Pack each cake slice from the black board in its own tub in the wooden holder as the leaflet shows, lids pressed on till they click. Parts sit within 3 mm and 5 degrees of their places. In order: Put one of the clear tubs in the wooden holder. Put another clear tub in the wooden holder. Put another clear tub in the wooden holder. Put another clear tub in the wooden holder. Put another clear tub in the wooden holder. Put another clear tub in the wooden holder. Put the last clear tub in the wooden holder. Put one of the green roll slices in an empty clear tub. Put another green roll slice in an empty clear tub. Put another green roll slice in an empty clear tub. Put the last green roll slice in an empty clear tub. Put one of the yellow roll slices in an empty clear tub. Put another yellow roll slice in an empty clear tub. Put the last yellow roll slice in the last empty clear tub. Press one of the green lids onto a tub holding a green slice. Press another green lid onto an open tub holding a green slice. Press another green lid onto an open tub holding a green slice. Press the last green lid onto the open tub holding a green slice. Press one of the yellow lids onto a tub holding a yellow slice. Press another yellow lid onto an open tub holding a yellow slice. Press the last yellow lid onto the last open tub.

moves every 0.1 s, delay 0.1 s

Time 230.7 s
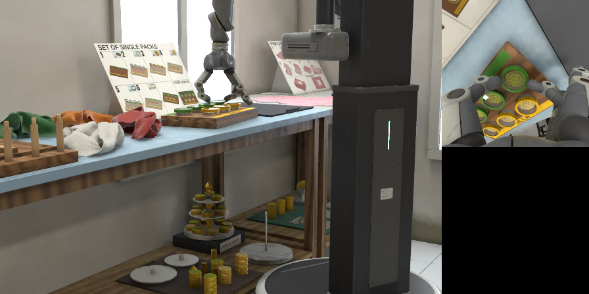C510 R494555804495600499598505520048t500462663i530611668m500533660r470610669e514411743

hold
Rt500504497m500494498
hold
hold
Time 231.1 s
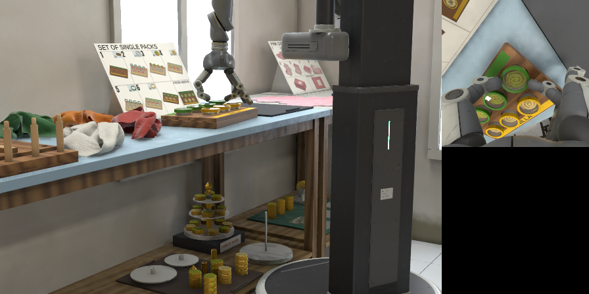C510 R493555805495600499598505518048t500462660i530609669m500534661r470611668e514411743

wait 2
R501501500
hold
R501501500
hold
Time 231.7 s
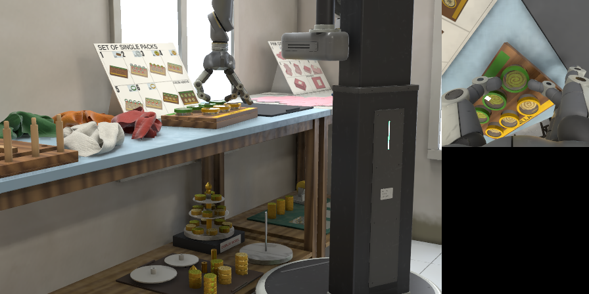C510 R494555805495600499598505518048t500462660i530609669m500534661r470611668e514411743

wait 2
Rt500502499i500501499m500497499
Rt500500501i500501500m500499500
Rt500499501m500501501
Ri500501499
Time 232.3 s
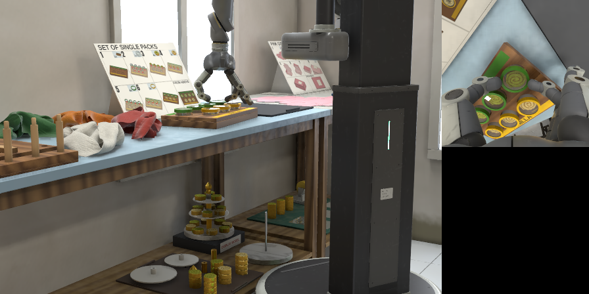C510 R494555805495600499598505518049t500462660i530608670m500534661r470611668e514411743

Ri500503498m500501502r500502499
Ri500509494m500501501r500507494
Ri500510492r500510492
R500499500t500497506i500509493m500509512
